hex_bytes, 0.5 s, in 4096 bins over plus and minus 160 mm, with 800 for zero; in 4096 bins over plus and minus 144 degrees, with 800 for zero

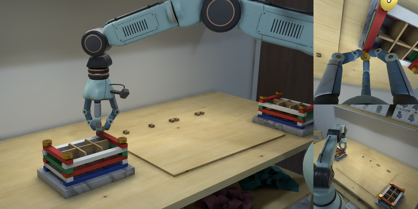R -162 401 1123, 0 100 0, -87 1 -49, 20, tips 0 -19 146, 15 8 146, -15 11 146. Base. Camera 514, 0 28 96, 100 -1 0

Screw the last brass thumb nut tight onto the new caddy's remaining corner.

8067F3800800803B94F5C800800800800800800800800800800800800
